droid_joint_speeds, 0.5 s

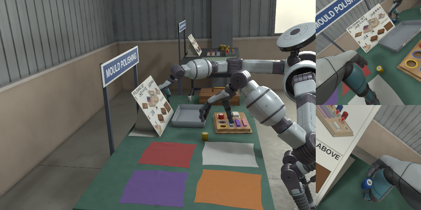R joints 126 3 -90 49 68 -61 39, 1018 130 39, -1 -1 -100, 98 21 -1, 54, tips 21 21 153, 30 95 155, 6 95 155. L joints 17 63 59 121 77 -98 7, 490 610 146, 0 0 -100, -100 0 0, 119, tips 21 14 152, 30 -130 154, 6 -130 154. Torso joints 294. Base. Camera 111 2077 733, 41 -85 -31, -91 -42 -6

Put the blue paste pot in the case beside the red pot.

[0.00, 0.00, 0.00, 0.00, 0.00, 0.00, 0.00, 0.67, 0.000, 0.017, 0.000, 0.000, -0.017, 0.000, 0.000, -0.014, 0.000, 0.00, 0.00, 0.00, 0.00, 0.00, 0.00, 0.00, 0.00, 0.000, 0.000, 0.000, 0.000, 0.000, 0.000, 0.000, 0.000, 0.000, 0.000, 0.000, 0.000, 0.000]
